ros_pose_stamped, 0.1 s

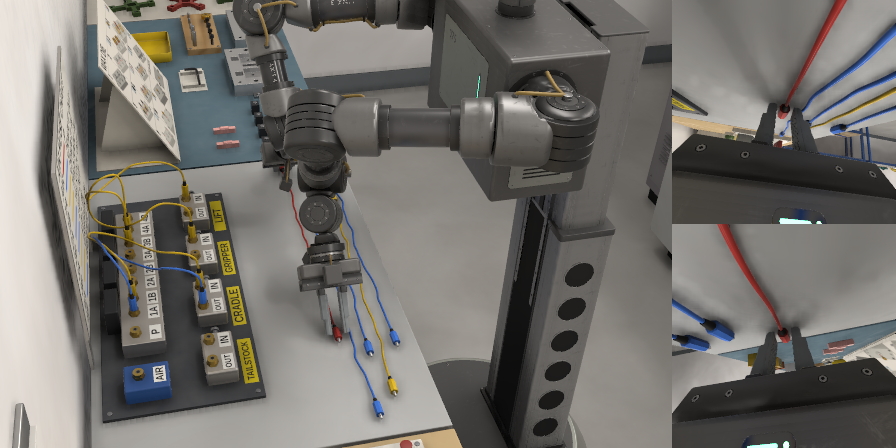R 395 -388 16, 0 -65 -76, 100 0 0, 21. L 397 171 16, 0 66 -75, -100 1 0, 21. Base. Camera 686 1341 1135, -19 -78 -59, -97 23 1
right_pose: {position: {x: 0.3950, y: -0.3880, z: 0.0161}, orientation: {x: 0.662, y: 0.663, z: -0.247, w: 0.247}}
right_gripper: {position: 0.0211}
left_pose: {position: {x: 0.3966, y: 0.1705, z: 0.0160}, orientation: {x: -0.658, y: 0.666, z: 0.249, w: 0.249}}
left_gripper: {position: 0.0208}
base: {forward: 0.0000, left: 0.0000, turn_left: 0.000}

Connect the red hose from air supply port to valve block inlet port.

right_pose: {position: {x: 0.3952, y: -0.3881, z: 0.0159}, orientation: {x: 0.662, y: 0.663, z: -0.247, w: 0.247}}
right_gripper: {position: 0.0001}
left_pose: {position: {x: 0.3968, y: 0.1705, z: 0.0161}, orientation: {x: -0.658, y: 0.667, z: 0.249, w: 0.245}}
left_gripper: {position: 0.0000}
